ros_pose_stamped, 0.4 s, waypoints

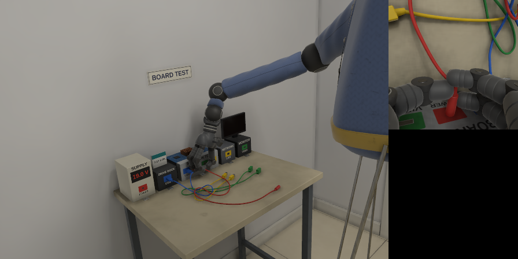R 789 -271 37, 8 41 -91, 19 89 42, 0, tips 0 -10 156, 15 1 158, -15 13 160. Base. Camera 53 648 585, 60 -74 -29, -79 -60 -10
pose: {position: {x: 0.7892, y: -0.2707, z: 0.0366}, orientation: {x: 0.100, y: 0.971, z: 0.215, w: 0.019}}
gripper: {position: 0.0000}
thumb: {thumb_x: 0.0000, thumb_y: -0.0103, thumb_z: 0.1562}
index: {index_x: 0.0152, index_y: 0.0013, index_z: 0.1575}
middle: {middle_x: -0.0152, middle_y: 0.0129, middle_z: 0.1602}
base: {forward: 0.0000, left: 0.0000, turn_left: 0.000}

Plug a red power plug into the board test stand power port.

pose: {position: {x: 0.7896, y: -0.2712, z: 0.0367}, orientation: {x: 0.102, y: 0.971, z: 0.216, w: 0.020}}
thumb: {thumb_x: 0.0000, thumb_y: -0.0043, thumb_z: 0.1512}
index: {index_x: 0.0152, index_y: 0.0012, index_z: 0.1545}
middle: {middle_x: -0.0152, middle_y: 0.0039, middle_z: 0.1542}
base: {forward: 0.0002, left: 0.0000, turn_left: 0.000}
